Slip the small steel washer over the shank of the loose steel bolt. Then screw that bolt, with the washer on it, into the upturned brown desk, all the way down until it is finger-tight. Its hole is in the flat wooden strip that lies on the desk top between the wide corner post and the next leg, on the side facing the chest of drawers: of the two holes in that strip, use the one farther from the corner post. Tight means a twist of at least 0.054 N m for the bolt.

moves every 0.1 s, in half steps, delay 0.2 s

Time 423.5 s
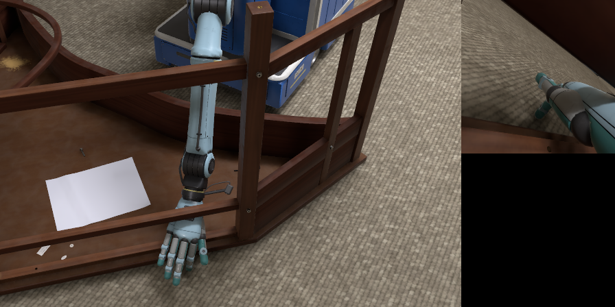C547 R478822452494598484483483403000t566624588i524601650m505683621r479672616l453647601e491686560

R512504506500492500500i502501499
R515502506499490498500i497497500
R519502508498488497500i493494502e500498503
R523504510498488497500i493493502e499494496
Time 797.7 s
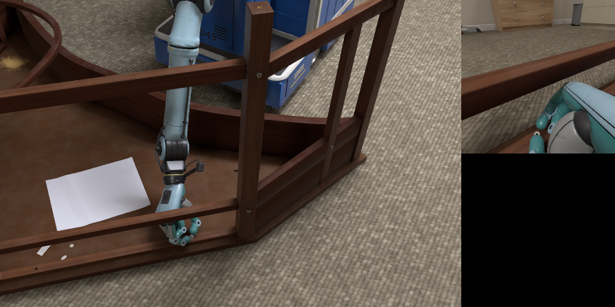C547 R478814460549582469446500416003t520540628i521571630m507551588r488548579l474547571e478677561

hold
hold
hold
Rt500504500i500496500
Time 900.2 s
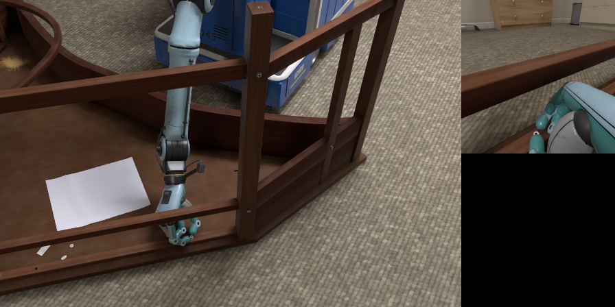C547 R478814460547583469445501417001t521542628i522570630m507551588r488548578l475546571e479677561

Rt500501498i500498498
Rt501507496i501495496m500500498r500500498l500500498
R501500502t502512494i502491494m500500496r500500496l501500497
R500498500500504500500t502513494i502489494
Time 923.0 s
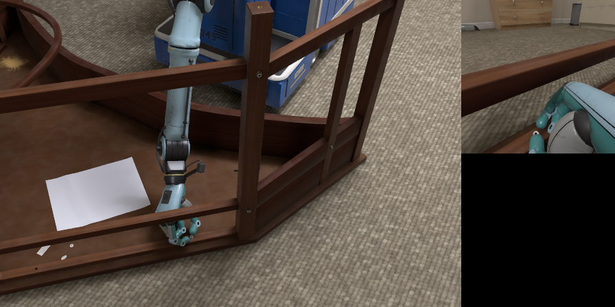C547 R478815460547583469445500417001t521543628i522572630m507552588r488548579l475547571e479677560

hold
Ri500496500
Ri500496500
R500500500500506500500
R501500502500520500500t500502499i500500499
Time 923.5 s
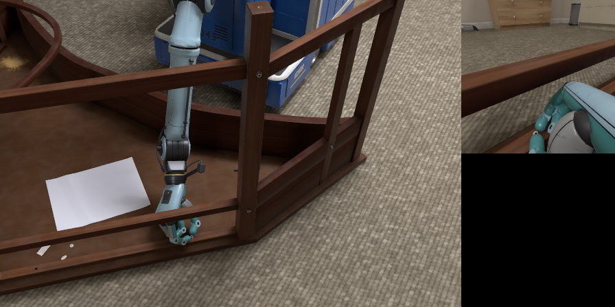C547 R478815460546583469444500417000t521542628i522567630m507552588r488548579l475547571e479677560

R502500503500534500500t501506498i501497498m500500499r500501498l500500498e541506526
R505498503500544500500i501497498m500500497r500500497l500500497e549502520
R505498503500548500500i501497498m500500496r500500496e550492498
R506500501500550500500t501505498i501496497m500500496r500500497l501501497e549484478
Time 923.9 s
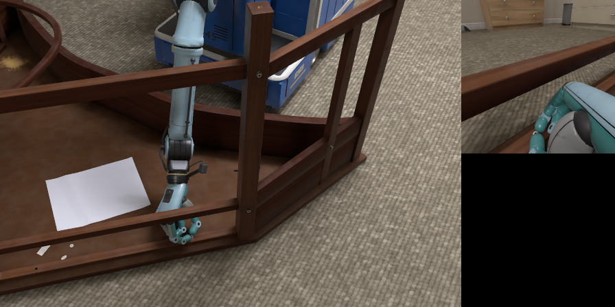C547 R478815460544583465437500423000t521543628i522565629m507552587r488548578l474547571e481677562

R504500502501552502500i501494497m500500497r500501497l501501497
R506500501501558502500t501506497m500500497r500501497
R506500501501562502500t502507497i501493497l500500498
R506500501501564502500t502508496i501493496m500501498r499501498l500500498
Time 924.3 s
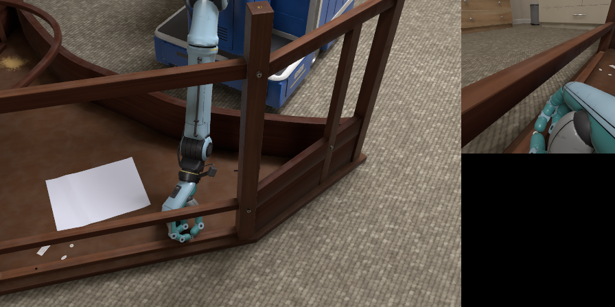C547 R478814460533582454418501443000t520544628i523565629m507552583r489548574l475548566e489675560

R506500501501564502500t502509496i501492496m500501498r499501498
R506500501501550502500
R504500502501530502500t503511495i501491495m500500498r500501498l500501499
R503500500
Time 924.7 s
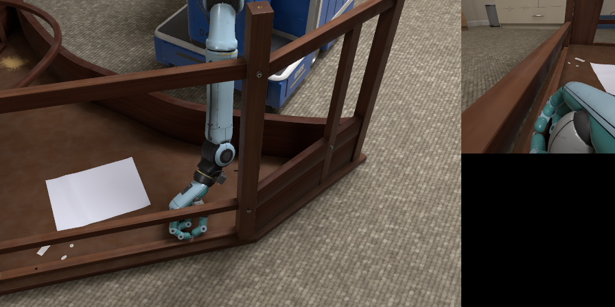C547 R478815460514582445403501476000t520543628i523565630m507553580r488549571l474548564e500674555

hold
Rt503512494i502490494m500500498r500501498l501500498
hold
Rt502509496i502493496l500500499
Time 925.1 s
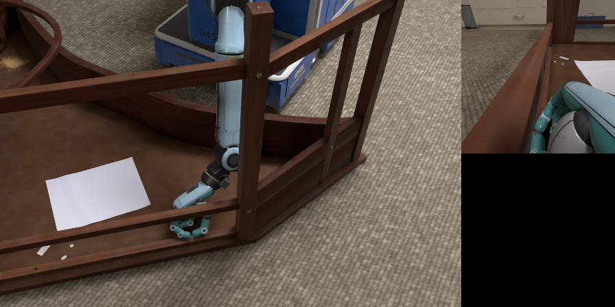C547 R478815461507583444401500489000t520543628i522565630m507553578r488550569l474549563e503675553

Rt500502499i500498499m500500501r500500501l500500501
Rt500499500i500501500
R500500497
R499500498500492500500t500498500i500501500l500500501
R496500498500470500500t500497500i499503500m500500502r500499502l500499502e471498518
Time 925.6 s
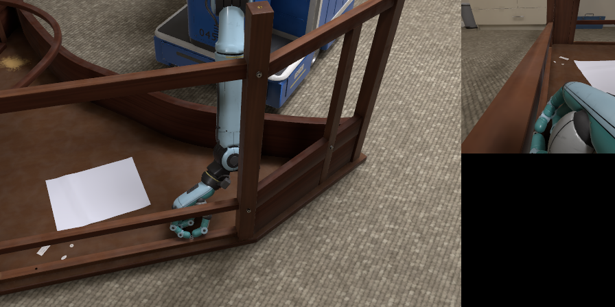C547 R478815461507583444401500489000t520543628i522565630m507553577r488550569l474549562e503675553

R493498498500448500500t500497500i499506500e451496532
R495500497500438500500t500499500i499505500m500501504r500498504l500500502
R496500498500438500500t501500500m500501504r500498504l500500503
R497500500500442500500t501501500m500501504r500498504l500500503
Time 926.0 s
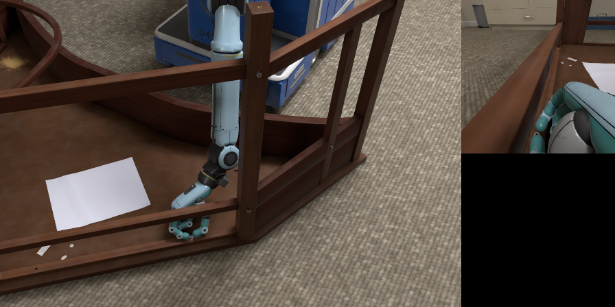C547 R478814460514583446403500476003t520540628i522569630m507553579r488550571l474548564e500675555

R496500501500446497500r500499503
R494498499500448497500m500500503r500500503l501500502e449520538
R494500499500450497500e448514518
R494500499500450500500m500500502r500501502e447502491
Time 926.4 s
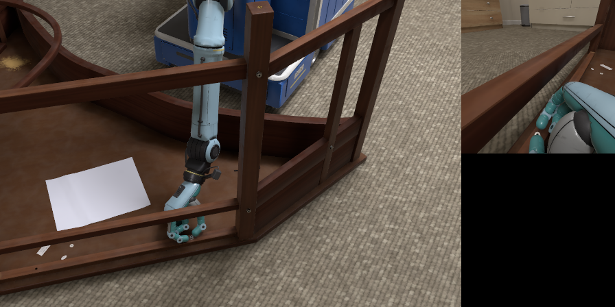C547 R478814460531583454417500444004t521541628i521572630m508554583r488547576l474548567e491676562

R497502500499452498500m500500502l500499501e446492471
R498500501499462498500l500499501
R498500501500476497500m500499502l500499501
R501500502l501499501
